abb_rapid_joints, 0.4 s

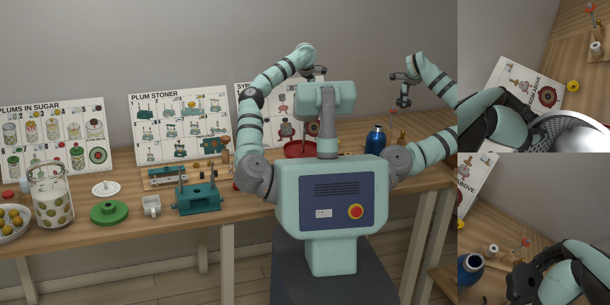R joints 141 109 -81 111 -130 119 -170, 478 -403 304, -1 0 -100, 93 -36 -1, 46, tips 13 9 105, 18 68 105, 3 68 106. L joints 134 28 -68 56 124 -106 67, 610 -71 288, -14 7 -99, -89 44 15, 0, tips 14 -33 105, 17 -42 105, 4 -41 105. Torso joints 100. Base. Camera -1123 440 1011, 87 -10 -48, -11 -99 0
T_ROB_R: MoveAbsJ [140.6,109.3,-81.4,111.5,-130.3,119.5,-170.3], vmax, fine, tool0;
T_ROB_R: g_MoveTo 46.2;
T_ROB_R: Set_thumb [12.8,9.0,104.5];
T_ROB_R: Set_index [17.8,67.8,105.4];
T_ROB_R: Set_middle [3.3,67.9,105.6];
T_ROB_L: MoveAbsJ [133.8,27.7,-67.7,55.6,124.2,-106.3,67.2], vmax, fine, tool0;
T_ROB_L: g_MoveTo 0.0;
T_ROB_L: Set_thumb [13.7,-32.6,104.6];
T_ROB_L: Set_index [17.5,-42.3,105.5];
T_ROB_L: Set_middle [3.9,-41.2,105.1];
Set_torso [99.7];
Set_base [0.0,0.0,0.0];

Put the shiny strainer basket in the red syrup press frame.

T_ROB_R: MoveAbsJ [140.6,109.4,-81.4,111.5,-130.3,119.5,-170.3], vmax, fine, tool0;
T_ROB_R: g_MoveTo 31.3;
T_ROB_R: Set_thumb [13.8,31.1,101.5];
T_ROB_R: Set_index [17.1,52.7,103.2];
T_ROB_R: Set_middle [3.2,60.9,104.1];
T_ROB_L: MoveAbsJ [131.6,29.2,-68.1,60.1,122.5,-104.4,68.6], vmax, fine, tool0;
T_ROB_L: Set_thumb [17.0,-62.3,89.4];
T_ROB_L: Set_index [15.4,-22.3,94.8];
T_ROB_L: Set_middle [4.2,-32.2,99.9];
Set_base [0.0,0.1,0.0];
